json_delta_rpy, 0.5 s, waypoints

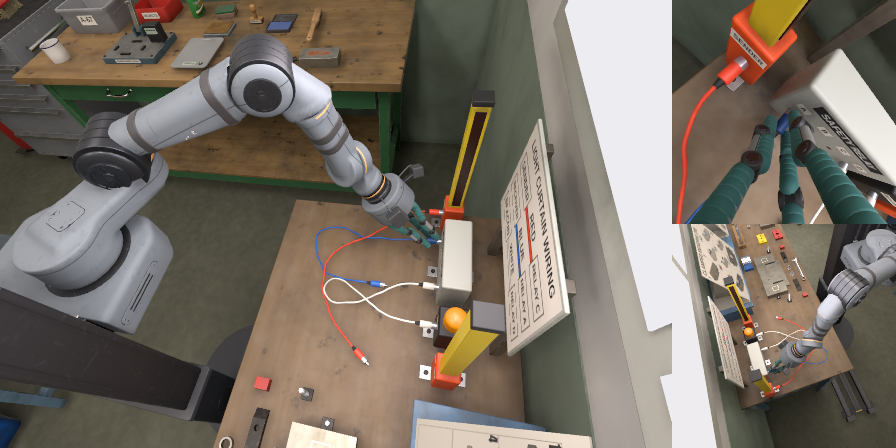R 328 -588 63, -1 -59 -80, -1 -80 59, 17. Base. Camera -110 -546 794, 51 22 -83, 20 -97 -13

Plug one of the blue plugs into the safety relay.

{"arm": {"position": {"x": -1.1, "y": 1.1, "z": 2.3}, "rotation": {"roll": -1.6, "pitch": 0.1, "yaw": 0.0}, "grip": 0.00}}
